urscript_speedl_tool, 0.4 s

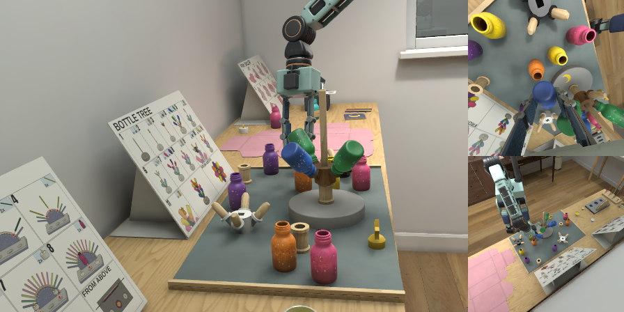R 131 314 1144, -10 93 -34, 85 -10 -52, 43. Base. Camera 458, -2 28 96, 100 8 0

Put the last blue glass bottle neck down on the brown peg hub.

speedl(in_tool([0.022, 0.227, -0.114, 0.19, 0.72, 0.66]), a=5)
rq_move(195)
set_base([0.000, 0.000, 0.000])
